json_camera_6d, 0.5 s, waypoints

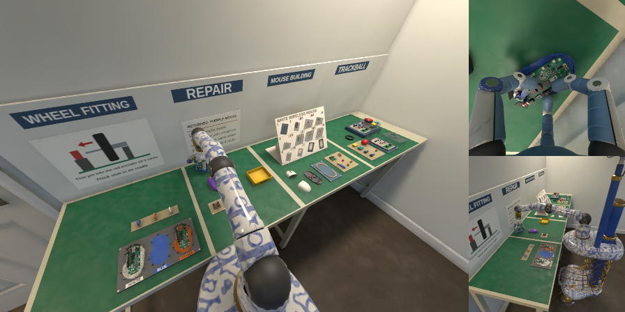R -199 63 997, -4 70 71, -35 -68 64, 25, tips 0 -23 132, 15 9 130, -17 12 132. Base. Camera 1563, 0 -75 -66
{"arm": {"position": [-0.199, 0.063, 0.997], "rotation": [-0.936, 0.220, -0.273, -0.348, -0.681, 0.645], "gripper": 0.025, "thumb": [0.000, -0.023, 0.132], "index": [0.015, 0.009, 0.130], "middle": [-0.017, 0.012, 0.132]}, "base": [0.000, 0.000, 0.000]}

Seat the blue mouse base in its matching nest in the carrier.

{"arm": {"position": [-0.212, 0.053, 0.919], "rotation": [-0.853, 0.338, -0.398, -0.520, -0.617, 0.591], "gripper": 0.024, "thumb": [0.000, -0.022, 0.131], "index": [0.015, 0.009, 0.131], "middle": [-0.017, 0.009, 0.131]}, "base": [0.000, 0.000, 0.000]}
